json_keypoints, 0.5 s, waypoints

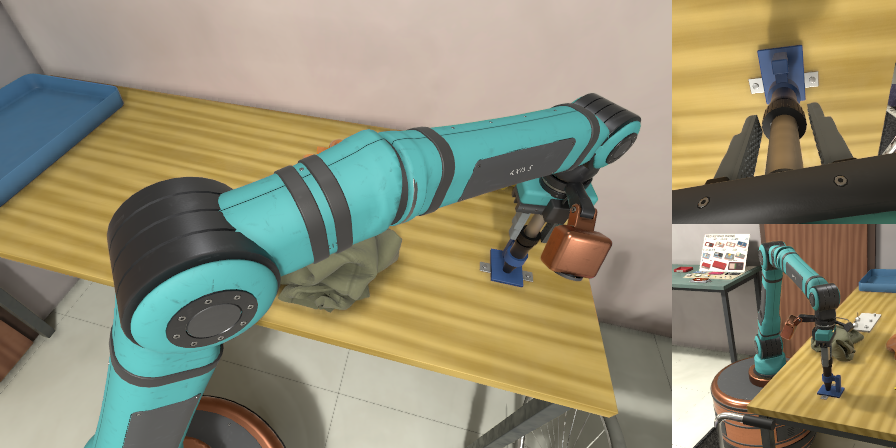R 510 -674 128, 0 0 -100, -5 -100 0, 45. Base. Camera 39 -353 653, 66 6 -75, 10 -100 1
{"arm": {"points": [510.1, -673.7, 248.2, 511.3, -641.7, 128.1, 508.0, -706.8, 128.4]}, "base": [0.0, 0.0, 0.000]}

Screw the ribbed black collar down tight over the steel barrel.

{"arm": {"points": [509.7, -674.0, 248.6, 481.0, -658.7, 128.5, 538.5, -689.5, 128.6]}, "base": [0.3, 0.2, 0.000]}
